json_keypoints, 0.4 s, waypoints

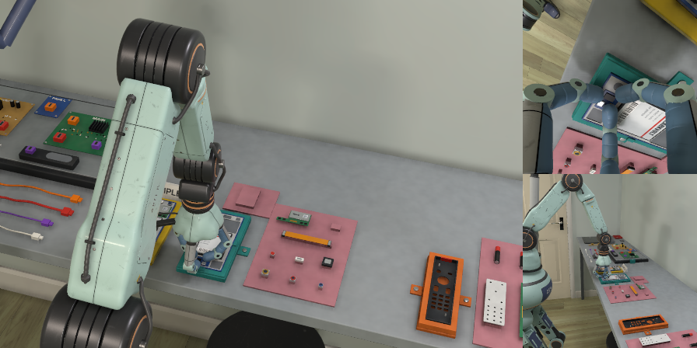R 377 129 867, 0 0 -100, 95 30 0, 15, tips 0 -16 133, 14 8 133, -13 8 133. Base. Camera -501 -532 1989, 66 40 -63, 54 -84 4
{"arm": {"points": [376.8, 128.8, 987.2, 360.0, 123.2, 867.2, 393.7, 133.9, 867.2], "thumb": [0.0, -16.2, 132.5], "index": [13.5, 7.5, 132.9], "middle": [-13.2, 7.7, 132.8]}, "base": [0.0, 0.0, 0.000]}

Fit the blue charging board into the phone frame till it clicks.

{"arm": {"points": [376.8, 128.8, 991.8, 359.7, 123.1, 871.8, 394.0, 134.0, 871.8], "thumb": [0.0, -16.1, 132.7], "index": [13.3, 7.6, 132.9], "middle": [-13.4, 7.8, 133.0]}}
